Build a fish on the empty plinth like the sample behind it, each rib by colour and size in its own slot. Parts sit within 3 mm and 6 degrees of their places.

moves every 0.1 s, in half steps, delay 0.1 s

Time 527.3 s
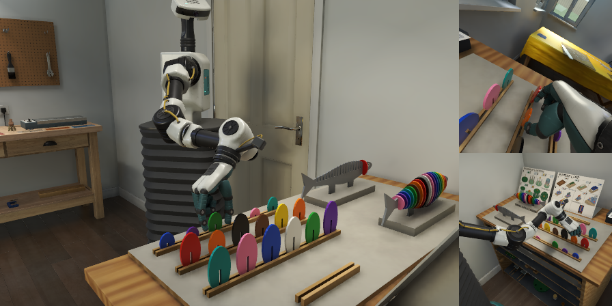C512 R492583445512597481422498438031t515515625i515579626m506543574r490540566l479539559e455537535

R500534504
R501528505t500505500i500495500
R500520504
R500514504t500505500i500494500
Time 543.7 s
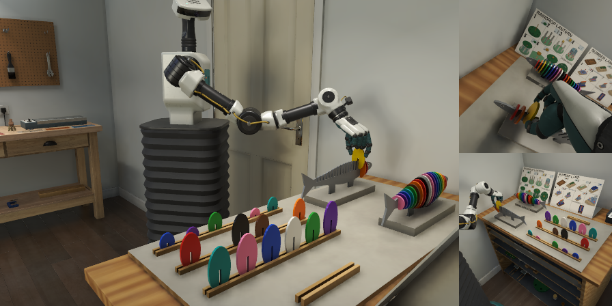C512 R616570565514599507562497422027t515518624i515575625m506545563r490543556l478542551e520545604

R499506502
R499506502
R498508503
R496508502
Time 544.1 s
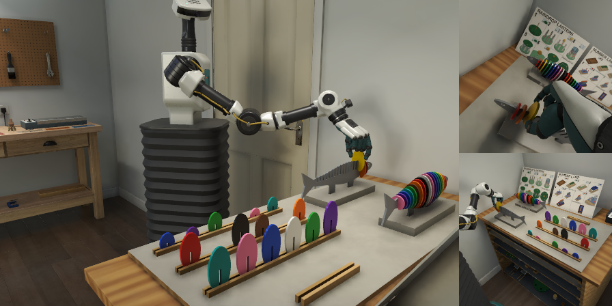C512 R616572565514599507562497422027t515518624i515575625m506545563r490543556l478542551e519545604

R498508503
R499506502
R499506502
R498508503
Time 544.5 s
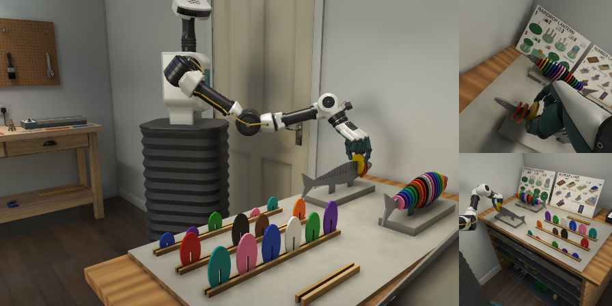C512 R616574565514599507562497422027t515518624i515575625m506545563r490543556l478542551e519546604

R498508503
R498508503
R498506503
R498508503
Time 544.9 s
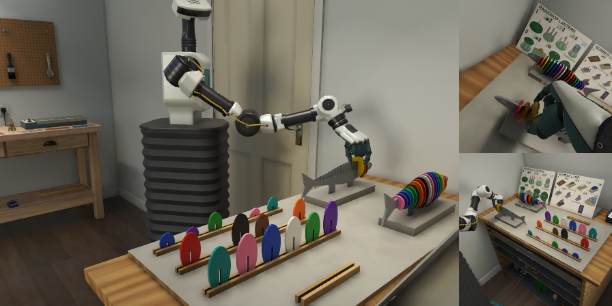C512 R616577565514599507562497422027t514518624i515575625m506545563r490543556l478542551e518546604

R499506502
R499506502
R498506503
R498504503
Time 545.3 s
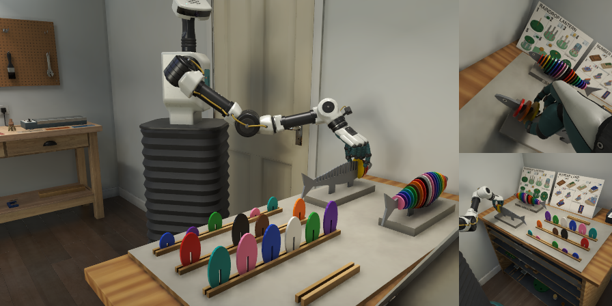C512 R616579565514599507562497422027t514518624i515575625m506545563r490543556l478542551e518547604

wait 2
Rt501508499i501491499
R499494502t500503500i500497500
R499492502t500499500i500501500
R498490503t500497500i500503500
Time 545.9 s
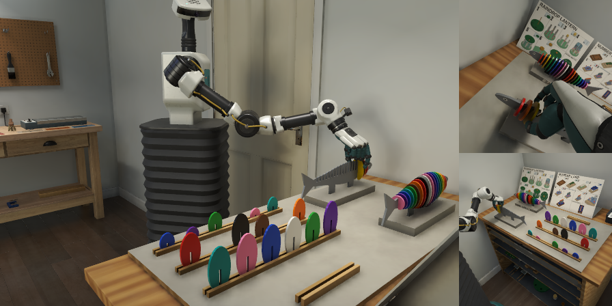C512 R616579565514599507562497422028t514517624i515576625m506545563r490543556l478542551e518547604

R498476503t500495500i500505500
R498460503t500494500i500506500m500499505r500498504l501498502
R499438502t500497500i500504500m500498507r500499504l500499503
R499428502t501499500m500499509r500498507l501498506
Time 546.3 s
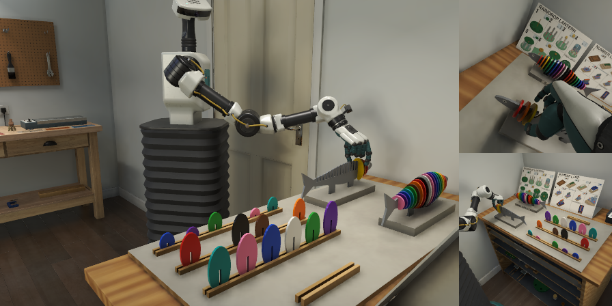C512 R616574565514599507562497422036t514512624i515582625m506544565r490542558l478541552e519545604

R498436503m500500506
R498456503m500501504r500500504l500500503
R498476503r500500502l500500502
Rr500500502l500500502
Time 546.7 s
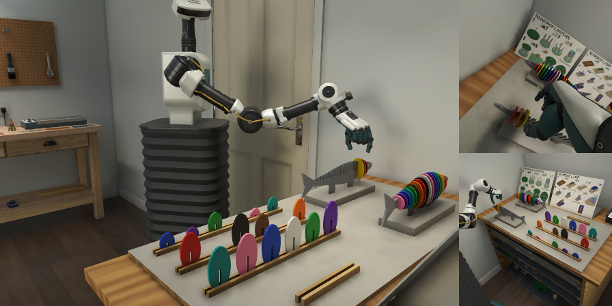C512 R616563565514599507562497422036t515512624i515582625m506543573r490541564l478540558e521542604

Rm500500501
R499496502
Rr500500501
B501496502
B502486507
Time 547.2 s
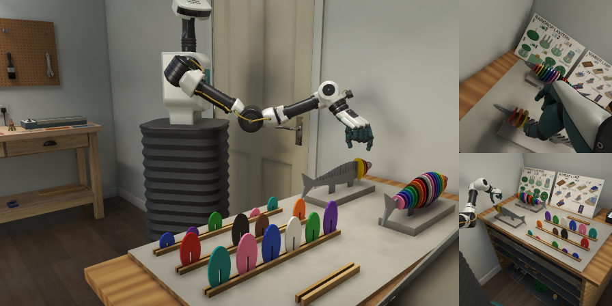C512 R616563565514599507562497422037t515512624i515582625m506544574r490541566l478539559e522542603

B504471514
B506460519
B507455521
B506458520
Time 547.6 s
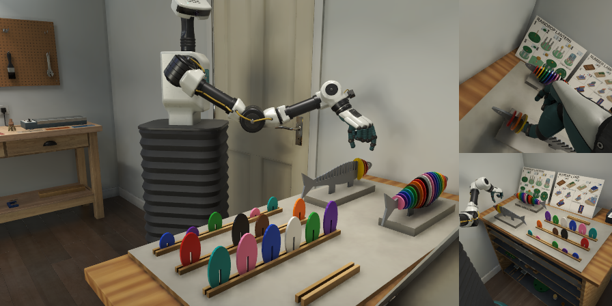C512 R619563560514599508566497425037t515512624i515582625m506544574r490541566l478539559e523542591

B505467516
B503482509
hold
hold
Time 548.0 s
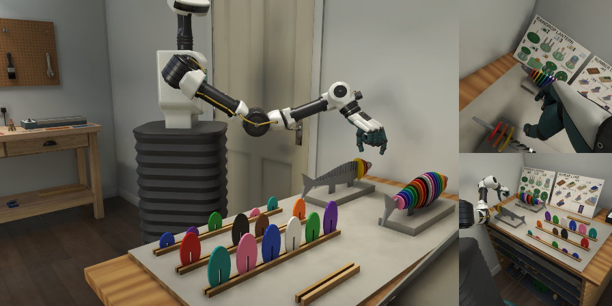C512 R622563552513599509569497427037t515512624i515582625m506544574r490541566l478539559e525542585

hold
hold
hold
hold
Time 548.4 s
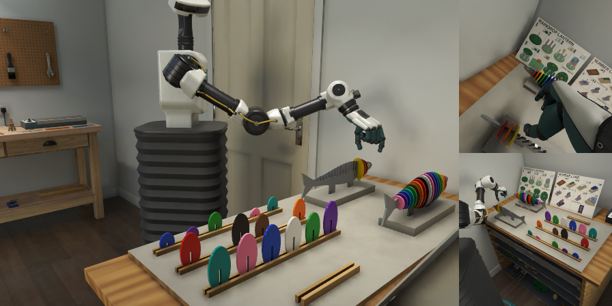C512 R622563555513599508568497427037t515512624i515582625m506544574r490541566l478539559e524542584

hold
hold
hold
hold
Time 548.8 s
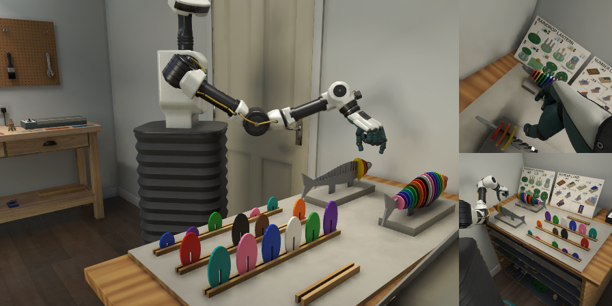C512 R622563554513599509568497427037t515512624i515582625m506544574r490541566l478539559e524542585

R486496485500508500500t500501500i500499500
R473496466500518500500t501506500i501494500m500500499r500500499l501500499
R453498442500530497500t500501500i501500500m499500500r500499500l501500500
R436498424500540497500t500505500i500495500
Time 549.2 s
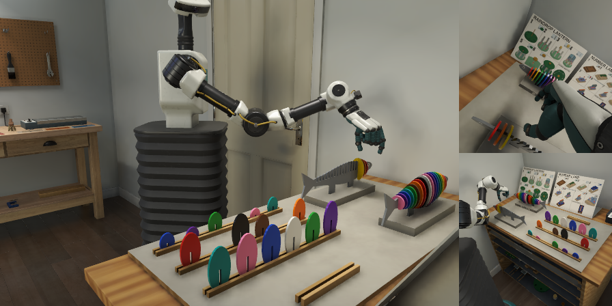C512 R619563549514599507562497422032t515514624i515579625m506544574r490541566l479539559e522545582

R424498408500548497500t500498500i500501500m500500501r500500501
R416496397500554497500
R416498395501554498500i500502500
R415498392500556500500
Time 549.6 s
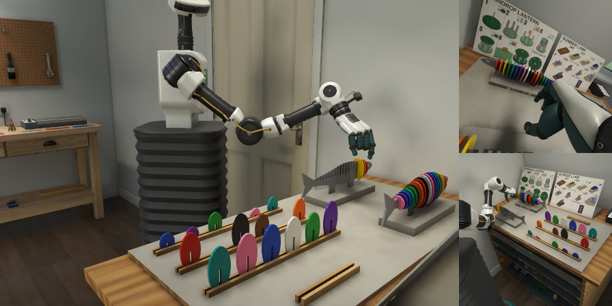C512 R603563529519598502531496405033t515514624i515579625m506544574r490540566l479539559e516552573

R417496393500556500500
R416496395498556499500
R416496395500556497500
R416498395500556497500
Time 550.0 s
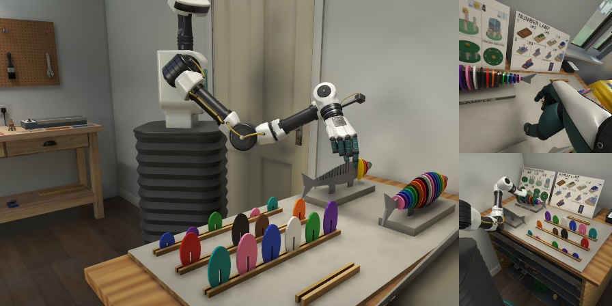C512 R586563506519598494492496400034t515513624i515580625m506544575r490540566l479539559e511553559

R416496395500556497500
R416496395500556500500
R417496396500554500500
R419498397500554497500
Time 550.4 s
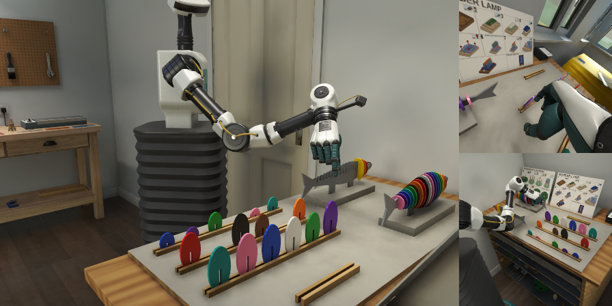C512 R569563484517598487454497412034t515513624i515580625m506544575r490540566l479539559e506549544

R423508405500550497500
R432520416498544499500
R452542440500532500500
R470558463500522500500
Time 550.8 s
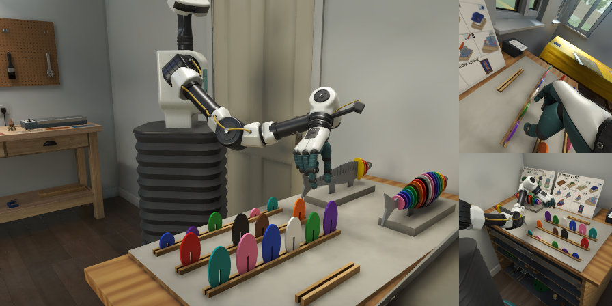C512 R554567464514597482427498432034t515513624i515580625m506544575r490540566l479539559e503544534

R483554483
R492538497498504499500
R496518502
hold
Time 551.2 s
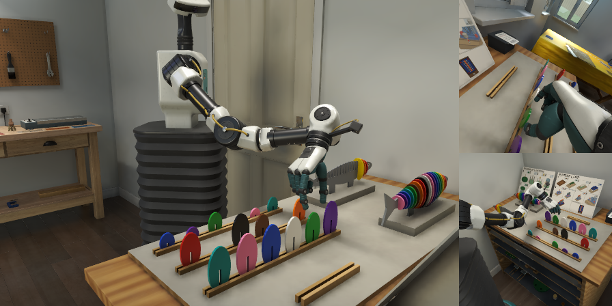C512 R551578460512597481422498438034t515513624i515580625m506544575r490540566l479539559e502545534

hold
hold
R499512502
R499528502500498500500
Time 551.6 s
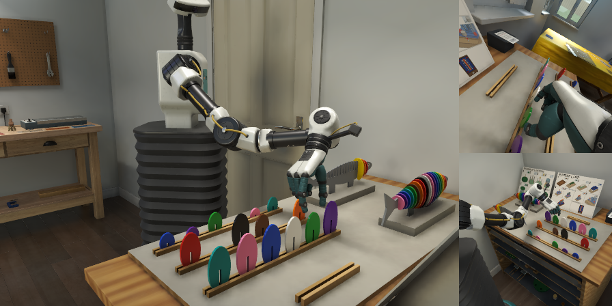C512 R551579460513597481422498438034t515513624i515580625m506544575r490540566l479539559e502545534

R499536502
R499530502t500505500i500495500
R498522503
R498514503t500505500i500495500
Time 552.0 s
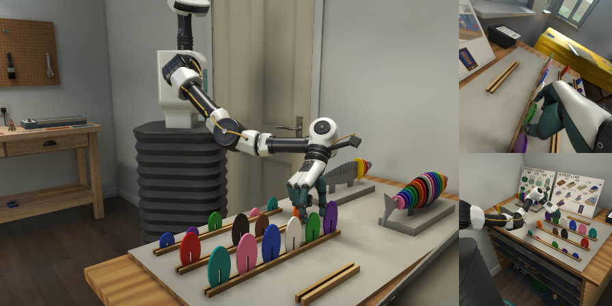C512 R552586460513597481422498437029t515516624i515577626m506544575r490540566l479539559e502547535

R496506502t500504500i500495500
Rt499500500i500499500
Rt500504499i501495499m500500499r500500499
Rt500509499i501491499m500500497r500500497l500500497
Rt501512498i501488498
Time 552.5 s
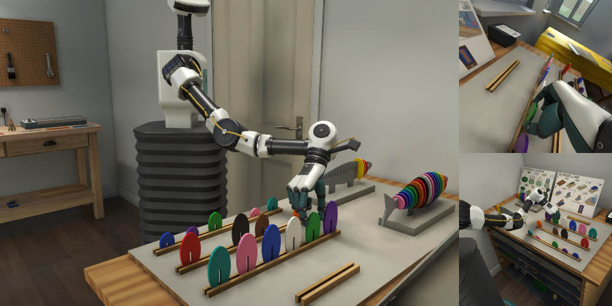C512 R551587460513597481422498437027t515517624i515575625m506544574r490540566l479539559e502547535

Rm500500497r500500497
Rt501512498i501488498m500500497r500500497l501501498
R498486503t500512498m500500497l501501498
R498466503m500500497r500500497l501501498
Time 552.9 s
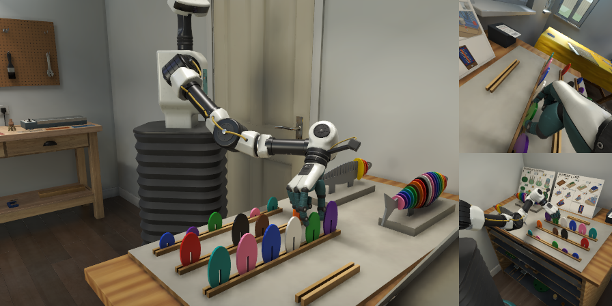C512 R551587460513597481422498437026t516518624i515574625m506544570r490540562l479540556e502547535

R500436503m500500497r500500497l500500498
R501404506500498500500
R509392521500492500500m500500497r500501497l500500498
R523404546500482500500
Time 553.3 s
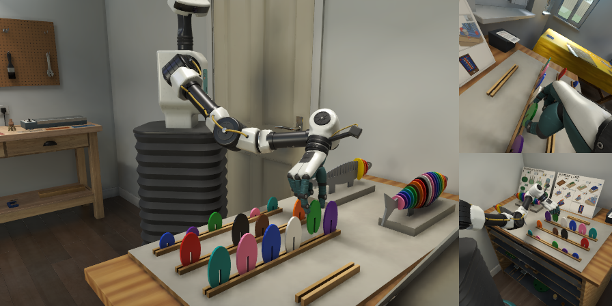C512 R552573460513597481423498436026t515518624i515574625m506544567r490540559l479540554e502544533

R541430576500468500500m500500497r500501498l500501498
R557450603499456502500
R566464617499450502500m500501498r500501499
R570468625500446500500
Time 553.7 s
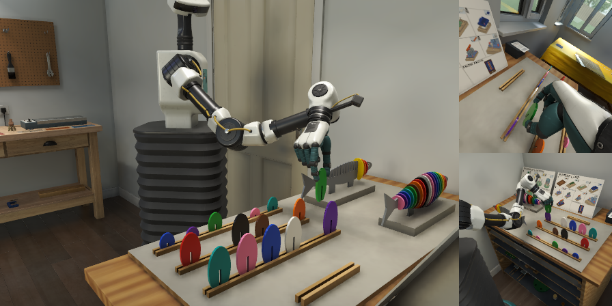C512 R562560477517597485441497419026t515518624i515574625m506544564r490541557l478541552e505549542

R570468622501446498500
R570468622500448500500t502511499r499501499
R571468623500446500500
R571468623500446500500
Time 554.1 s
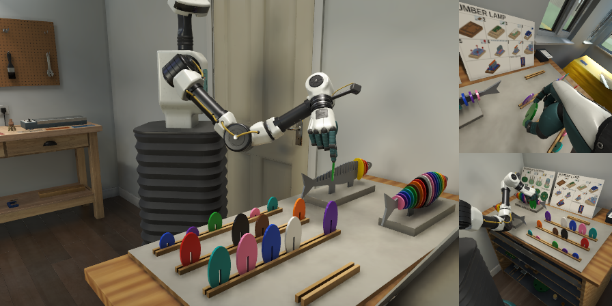C512 R577554502521597492475497403026t515518624i515574625m506545563r490542556l478541551e512552558

R571468623501446498500
R571466623501446498500
R571466623500446500500
R571468623500446500500
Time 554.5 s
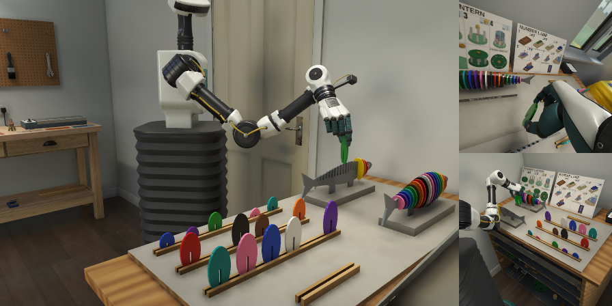C512 R592548528522597501514497401026t516518625i515574625m506545563r490542556l478541551e519550576

R571472620501448498500t500512498r500501500
R567476615501450498500
R558498604501454498500
R548532587501462498500
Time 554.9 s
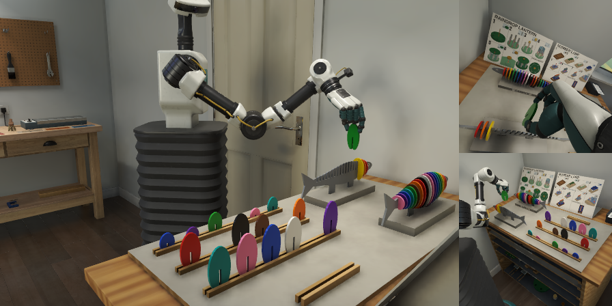C512 R607543552520598509549497413026t516518624i515574625m506545563r490543556l478541551e523544589

R533566561500474500500
R518584533500486500500
R503580512501494498500
R499562504
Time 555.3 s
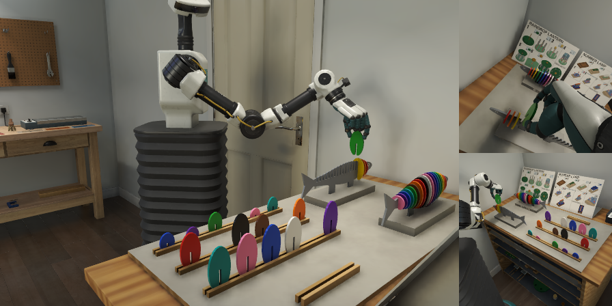C512 R613557563518598512563498422026t516518624i515574625m506545563r490543556l478541551e519549593

R498536503
hold
R496500502
hold
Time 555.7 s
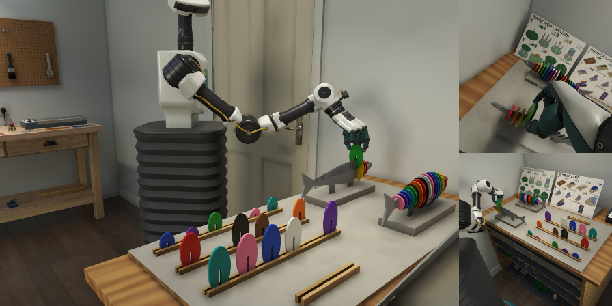C512 R613564563519597512563498422026t516518624i515574625m506545563r490543556l478541551e517551593

hold
hold
R497496500
R496498499
R494502501
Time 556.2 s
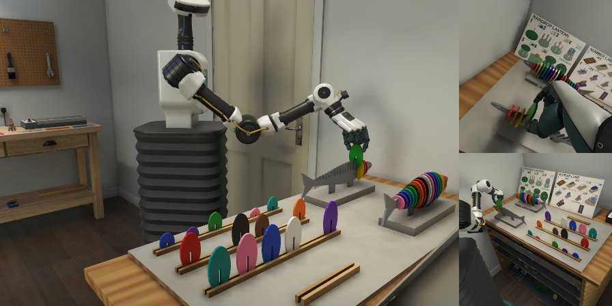C512 R613564563519597513563498422026t516518624i515574625m506545563r490543556l478541551e517551593

R496506502
R499506502
R500506503
R499508502
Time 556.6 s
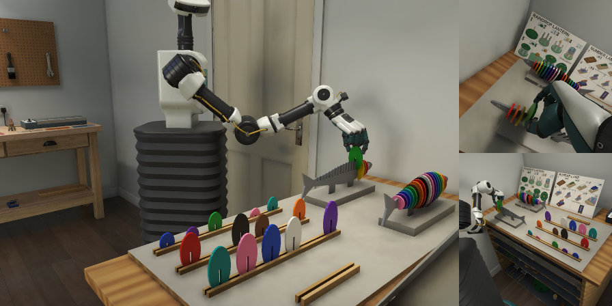C512 R613566563519597513563498422026t516518624i515574625m506545563r490543556l478541551e516552592

R498508503
R498508503
R498508503
R499508502
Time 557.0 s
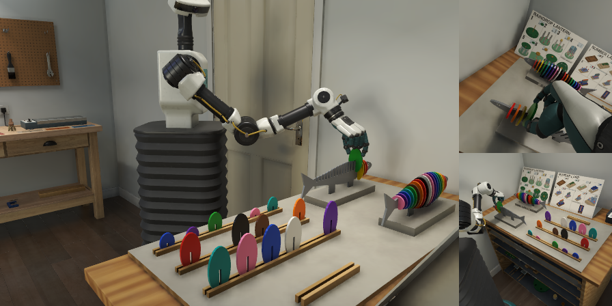C512 R613569563519597513563498422026t516518624i515574625m506545563r490543556l478541551e515553593

R499508502
R499508502
R498508503
R499506502
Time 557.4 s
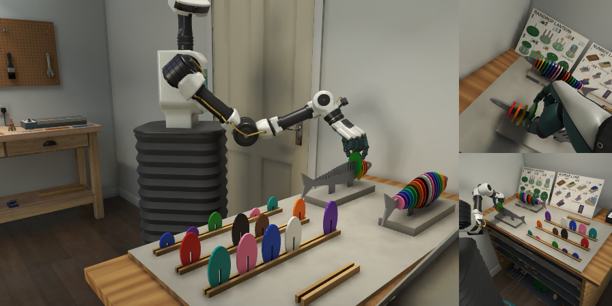C512 R613571563519597512563498422026t516518624i515574625m506545563r490543556l478541551e515553592

R499508502
R499508502
R499508502
R499506502
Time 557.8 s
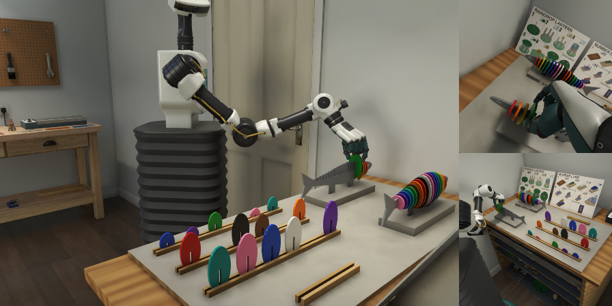C512 R613573563519597512563498422026t515518624i515574625m506545563r490543556l478541551e514554592

R499508502
R499508502
R499508502
R499508502
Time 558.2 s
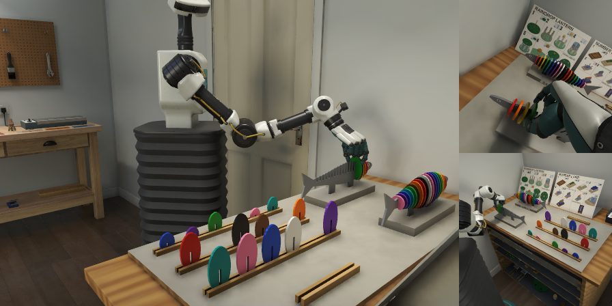C512 R613576562519597513563498422026t515518624i515574625m506545563r490543556l478541551e514554592

R499508502502500501500
hold
hold
hold
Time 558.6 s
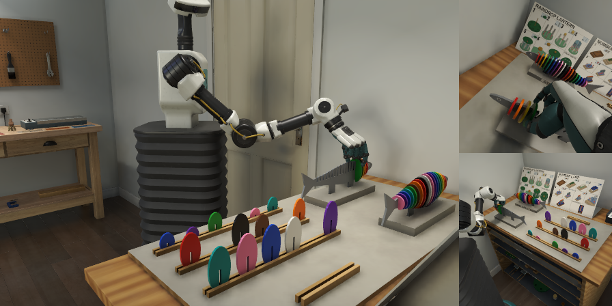C512 R613577562518597513563499422027t515518624i515574625m506545563r490543556l478541551e514555592

Rt500506499i500494499
R498496503t499500500i500499500
Rt500498500i500502500
R498490503t500496500i500504500
R499474502t500494500i500507500m500499503r500499502l500499502
R497452500t500495500m500499506r500500504l500499504
R490426493498502499500t500498500r500498506l500499503
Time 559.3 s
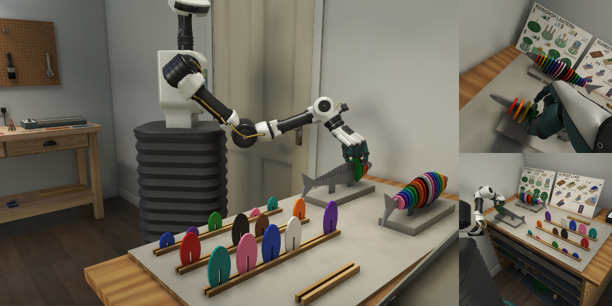C512 R613574562518597513563499422034t515513625i515580625m506544564r490542557l478541552e515553592

R480410483500506497500i500501500m500500506r500499503l501499505
R460420459502512494500m500500506r500500502l501499504
R438444435504518491500r500498503l501499504
R420474413507526490500
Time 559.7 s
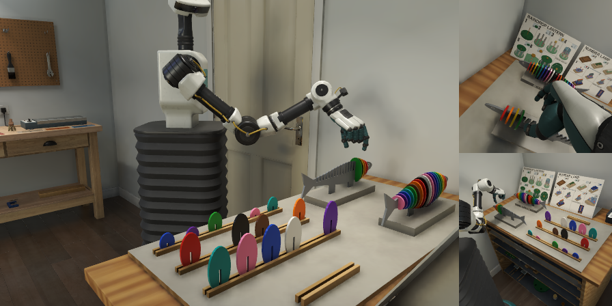C512 R608559556522597513558497419036t515512624i515582625m506543572r490542562l479539558e515554588

R411492398510532490500m500500501r500499503
R409502390513534492500
R410502388515534493500
R413500388514536498500r500500501
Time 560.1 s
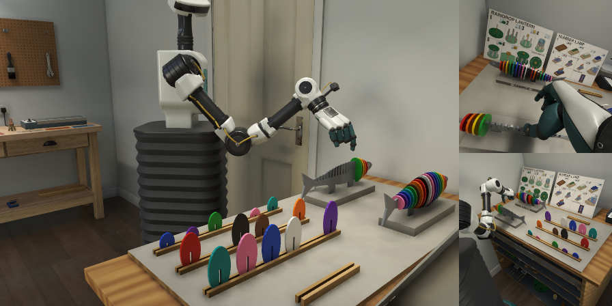C512 R590557535532594514538501408036t515512624i515582625m506543574r490540565l479539559e504562569

R416500387514538501500r500500501
R419500387516538505500
R418500384516538505500
R418500384517540507500
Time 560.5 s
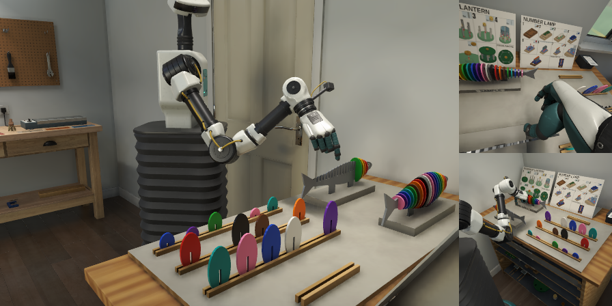C512 R573558511536592516513512402036t515512624i515582625m506543574r490540566l479539559e490560542

R418500384516540509500
R421498384513540512500
R421498384512538514500
R422500387511538515500
